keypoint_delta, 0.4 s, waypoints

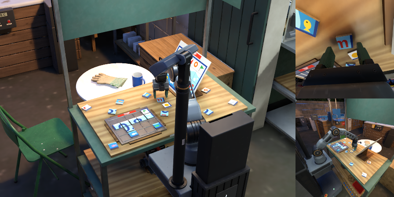R 72 1353 1990, 0 100 -2, 99 0 14, 62. Base. Camera 1419, 0 57 82, 100 1 0

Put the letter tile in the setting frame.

R501505501500500505500499503 B500500500
